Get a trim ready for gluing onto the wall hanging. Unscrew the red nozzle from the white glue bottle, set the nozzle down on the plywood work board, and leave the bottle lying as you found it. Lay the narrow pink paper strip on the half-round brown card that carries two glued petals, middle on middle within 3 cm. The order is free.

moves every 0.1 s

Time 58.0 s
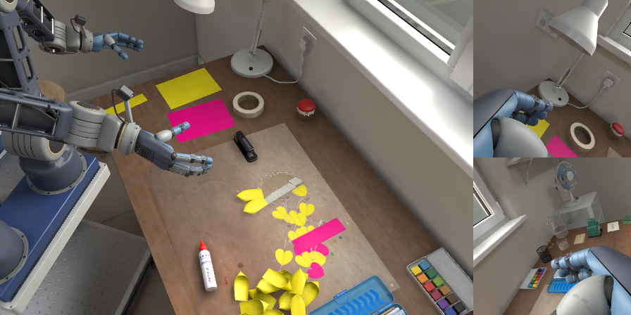C552 R483654383582531548548511413081t513490603i518589604m503590605r489590602e364600360 L427685500589532467474476406080t513510603i518411604m503411605r489410602e379602442

R499499500 L499499500
Lm500501500
Li498500500m500516499r500509501
Li496500500m500537488r500536496
Li496500500m501548468r502554473
Li497500500m502537463r502545457
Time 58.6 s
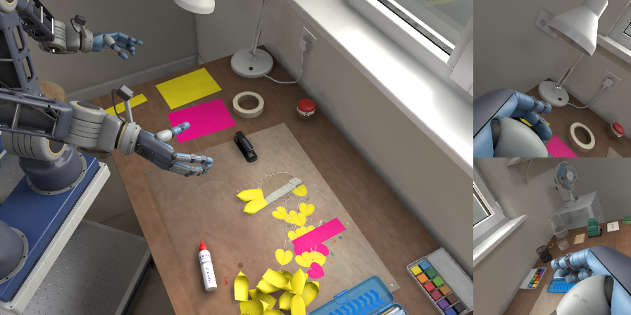C552 R483654383582531548547511413081t513490603i518589604m503590605r489590602e364600360 L427685500589533467474476406065t513510603i514411604m504454586r490456589e379602442

Lm502517472r502522461
Lm501504487
Lm500502494r500501493
Rt500501500i500499500m500499500r500499500 Lm500500496r500500495
R498506498496498500500t500512501i500488501m500488500r500488500
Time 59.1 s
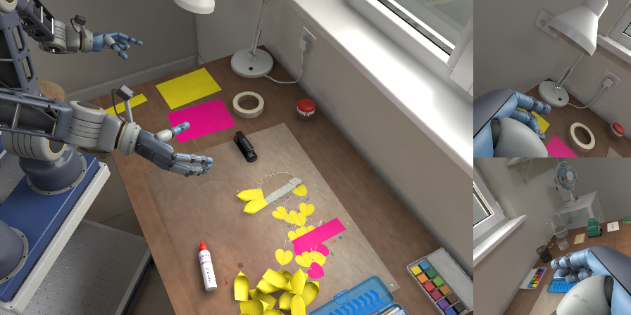C552 R483654383581532548548510413081t513491604i518588605m503589605r489589602e364600360 L427685500589533467474476406060t513511603i513411604m505464563r491467557e379602442

R497518495490494500500t500511501i500486501
R496525493486491500500t500514501i500487501m500488500r500489500
R496526493485491499500t500505500i500501500m500497500r500494500
R496527493485491499500t500511500i500496500m500497500r500494500
R496526493485491500500t500504500i500497500m500495500
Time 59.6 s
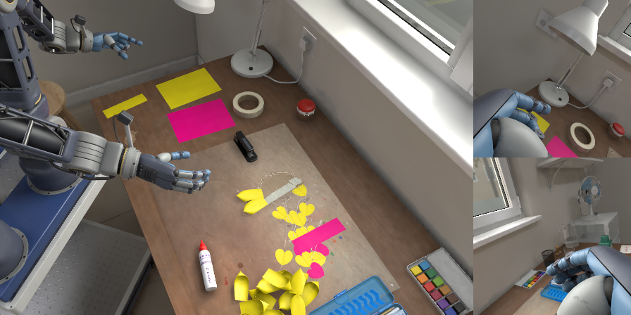C552 R481669380574545551561488422056t513507605i518575606m503576605r490574602e369601361 L427685500589533467474476406061t513511603i513411604m505463563r491467555e379602442

R496526493485491500500i500497500r500496500
R496526493485491500500i500501500m500499500
R496526493486491500500t501513499i500494500m500498500
R496526494486490500500t500500499i500497500
R496526493485491500500t500508499i500496499m500496499
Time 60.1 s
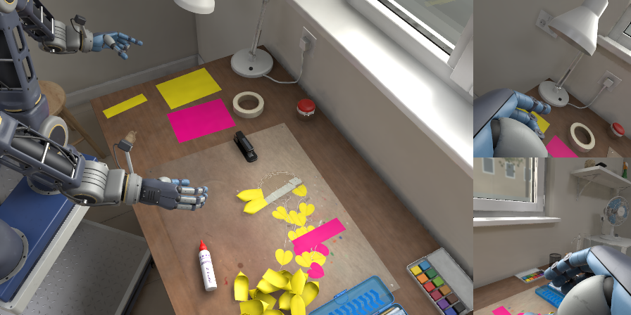C552 R479684376564559548574468441045t513513604i518569606m503571605r490571602e379603361 L427685500589533467474476406061t513511603i513411604m505463563r491467555e379602442

R496526493485491500500t499493500i500501500m500499500
R496526494485491499500
R496527494485491499500
R496527494485491500500
R497526494486491500500
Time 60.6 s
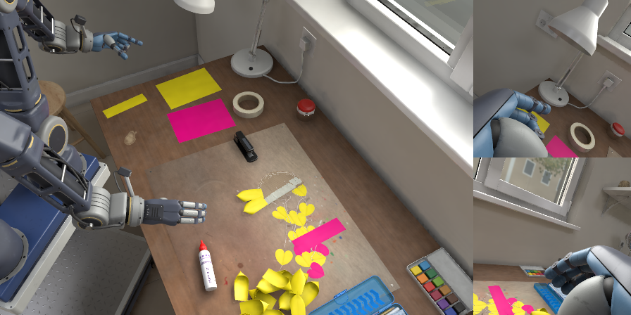C552 R477700372557572540582454466050t512508604i518571606m503571605r490571602e391607361 L427685500589533467474476406061t513511603i513411604m505463563r491467555e379602442

R497526494486491500500
R496527494485491500500
R496527494485491500500
R496527494485491500500
R497528494485491500500
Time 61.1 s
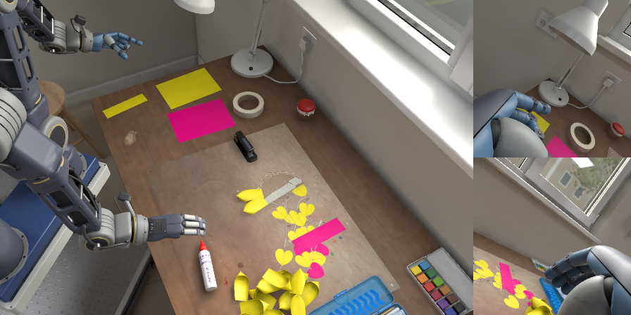C552 R475716369551582527585448495050t512508604i518571606m503571605r490571602e404614361 L427685500589533467474476406061t513511603i513411604m505463563r491467555e379602442

R497529495486491501500e524517506
R498530495486491502500
R499532495485491502500
R504536497487493505500
R510540501491495509500
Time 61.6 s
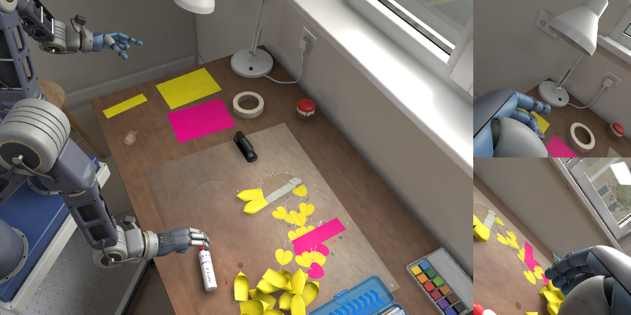C552 R476735366542590512587456521050t512508604i518571606m503571605r490571602e418625364 L427685500589533467474476406061t513511603i513411604m505463563r491467555e379602442

R509531502494498509500
R504513501
hold
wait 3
R498498500
hold
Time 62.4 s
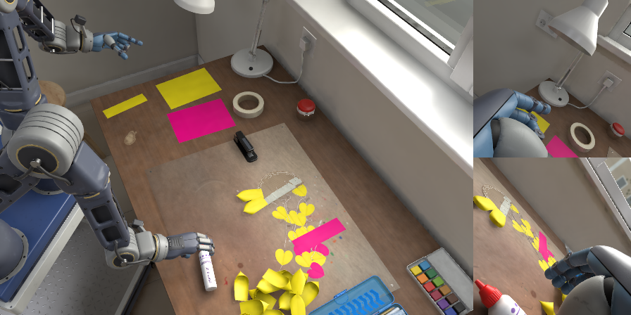C552 R478741366536593509590463523050t512508604i518571606m503571605r490571602e422629365 L427685500589533467474476406061t513511603i513411604m505463563r491467555e379602442

hold
R500500499500500501500
R505506494498500507500
R510514489497500513500
R512518487496501514500
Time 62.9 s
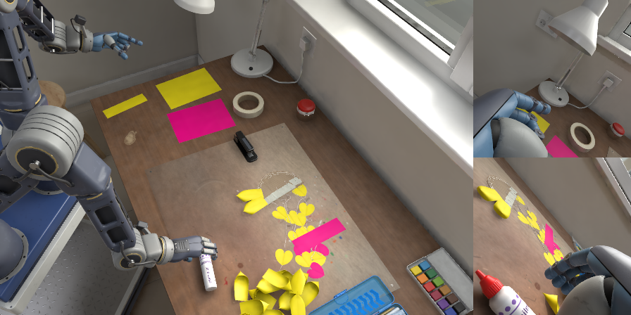C552 R480744364526596507593473524051t512508604i518571606m503571605r490571602e423630364 L427685500589533467474476406061t513511603i513411604m505463563r491467555e379602442

R511519488496501512500
R506517492498501508500
R502515496499500504500
R500513499e508511504
R499512500
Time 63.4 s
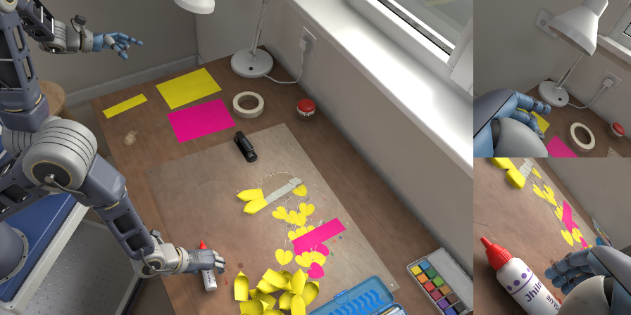C552 R483754360513599503596486524051t512508604i518571606m503571605r490571602e428636362 L427685500589533467474476406061t513511603i513411604m505463563r491467555e379602442

R499506500
R499501500
hold
hold
Rt501506500i500497500m500495500r500495500
hold
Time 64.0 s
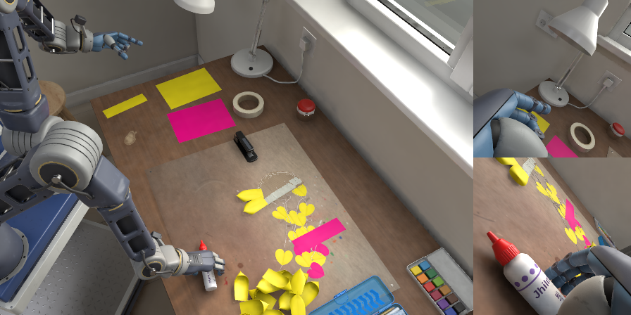C552 R483756360513599503596486524047t512510604i518569606m503569605r490569602e429638363 L427685500589533467474476406061t513511603i513411604m505463563r491467555e379602442

Ri500496500m500495500r500495500
Rt500504500i500495500m500495500r500495500
Rt500504500i500494500m500495500r500495500
Rt500504500i500494500m500495500r500495500
Rt500504500i500493500m500495500r500495500
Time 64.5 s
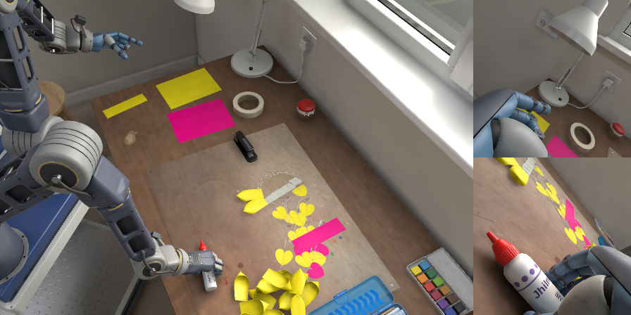C552 R483756360513599503596486524033t513516604i518562606m503561605r490561602e429637363 L427685500589533467474476406061t513511603i513411604m505463563r491467555e379602442

Rt500504500i500493500m500495500r500494500
Rt500504500i500493500m500495500r500495500
Rt500501500i500497499m500495500r500494500
Rt500499500i500499499m500497500r500499500
Rt500508498i500494498m500499499r500498499
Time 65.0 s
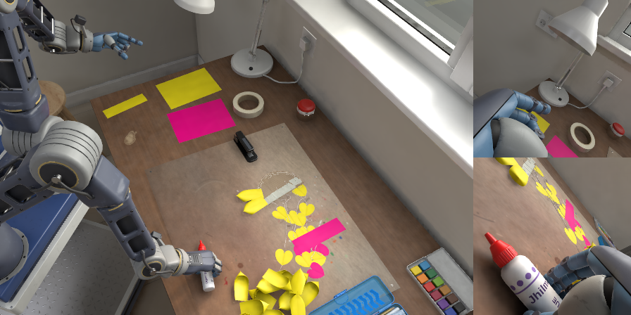C552 R483756360513599503596486524028t513516605i518557605m503556606r490556603e429637363 L427685500589533467474476406061t513511603i513411604m505463563r491467555e379602442

Rt501517496i500490498m500498499r500498499
Rt501523494i499487497m500496498r500497499
hold
Ri499487496m500495498
hold
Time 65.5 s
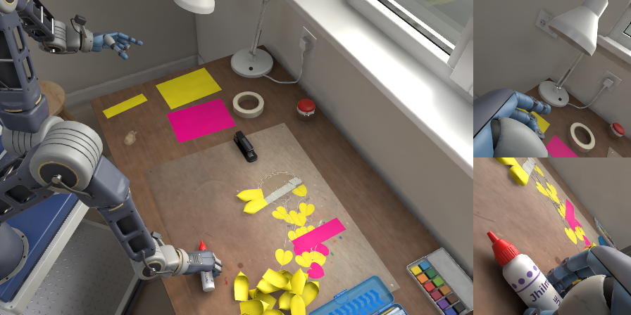C552 R483756360513599503596486524024t513519604i517556606m503556605r489556602e429638363 L427685500589533467474476406061t513511603i513411604m505463563r491467555e379602442

hold
R500486499504499502500 L506503488499507499500t500492501i499508501
R500473499508498504500 L514506477498515498500t500488497i500511497
R500471499510498504500 L516507473498518497500t500488495i500513493
R500475500510498504500 L516507472498518498500t500488488i500512486
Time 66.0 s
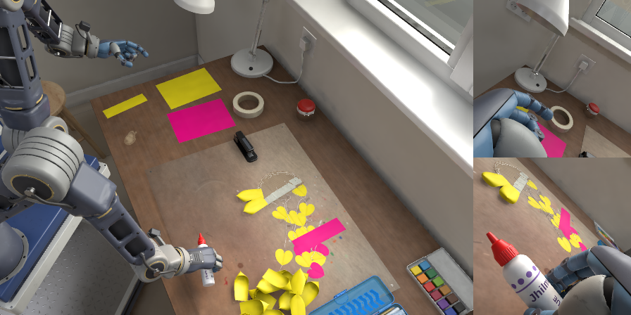C552 R483747360508598515596488525024t513519604i517556606m503556605r489555602e424631354 L433688490581529448454475415041t513498601i513425600m505463563r491467555e381603446

R500480501510497504500 L517507472497518498500t500489489i500510490
R501485501510497504500 L517507473497518497500t501489492i501509494
R501489501510497505500 L517507473498517498500t500495499i501503500m500500499
R501491502510497505500e499502483 L517507473498517498500t500501499i501503499
R500493502510498504500 L517507473498518497500t500497499i500503499
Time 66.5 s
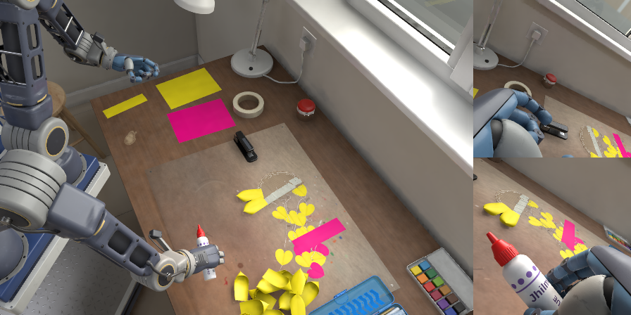C552 R484740362498594534595491528024t513519604i517556606m503556605r489555602e420629340 L442692474560523423428474436026t513488592i514435592m505463562r491467555e386606453

R501493503511498504500 L517507473497518498500t501489496i501510496m500500498r500499498
R501494502511497504500 L517507472497517498500t500497499i499501500m500500501r501500500
R501495502510497505500 L517507472498517498500t500496499i500504499m500501500
R501496503510497505500 L517506472498517498500t499504501i499495502m500500501r500500501
R500496503510497504500 L518507472498517498500t500503500
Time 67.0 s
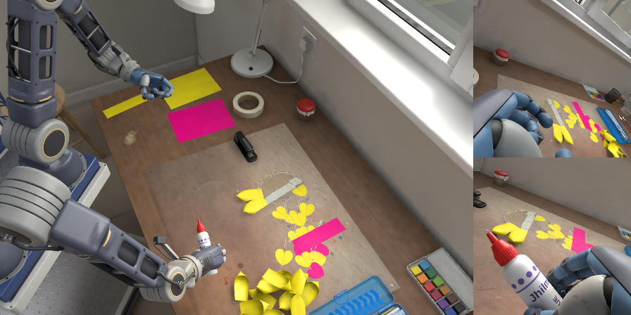C552 R484737364488585551595494532024t513519604i517556606m503556605r489555602e422633335 L451696457531518407410475465019t513483590i514439591m505464562r492466555e395611460

R500496503510497504500 L518507472498517497500t500503500
R501496503510498504500t500520494i500487496 L518507472497517497500i500499500
R502498502510498504500 L518507472497517498500
R502498503510497505500 L517506471498518498500e521513508
R501498503510497505500 L517506471498518498500
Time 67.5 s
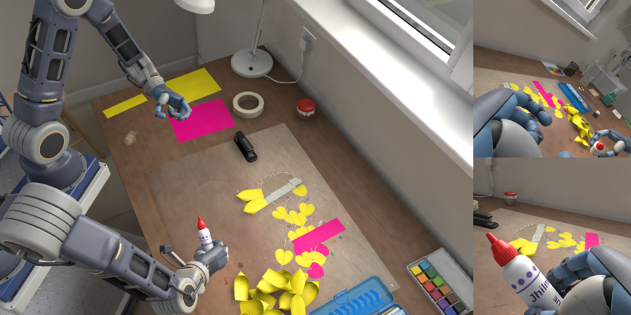C552 R485736366478573565593496536024t513519604i517556606m503556605r489556602e425638332 L461700441499512401402478498022t513485590i514437592m505463562r491466555e407617466

R501497503510498504500 L518507471498517498500
R501497503510498504500 L518507471498517498500
R501498503510497504500 L518506471498517498500
R501498503511497504500 L518506470497517498500
R501498503511498505500 L517507470497517498500
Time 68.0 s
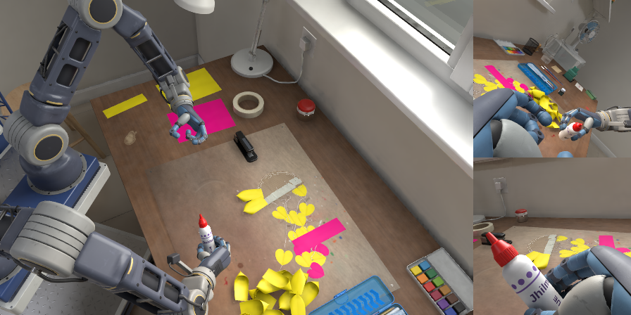C552 R486735368470556577592496539024t513519604i517556606m503556605r489556602e429646328 L470704425466508406407482532022t513485590i514437591m505463562r491466555e422626467

R501498504510498505500 L517507470498517497500
R501498504510497504500 L518507470498517497500
R500498503510497504500 L518507470498517498500
R501498503510497504500 L517506470498517498500
R501498504510498504500 L517506470498517498500
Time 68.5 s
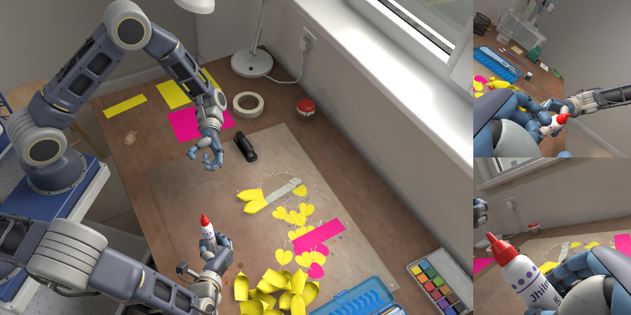C552 R487734370461538584590496543024t513519604i517556606m503556605r489556602e433655325 L479708409438507422422488562022t513485590i514437591m505463562r491466555e439638462

R501499504510498504500 L517506469497517498500
R501499504510497504500 L517506469497517498500
R501498504510497505500 L517506469498517497500
R501498504510497505500 L517507469498517497500
R501498504510498504500 L517507469498517498500
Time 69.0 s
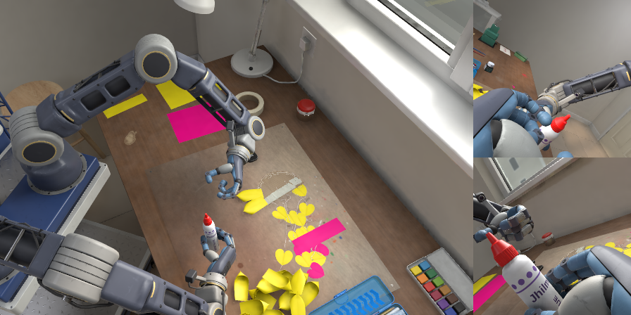C552 R488733373454517587588495547024t513519604i517556606m503556605r489556602e436665323 L489712392415507447447494584022t513485590i514437591m505463562r491466555e454654451

R500498504510498504500 L517506469498517498500
R500498504510497504500 L516506469497517498500
R501499504510497504500 L516506469497517498500
R500499504509498504500 L515505471498515498500
R499498502506499503500 L508503482499509498500
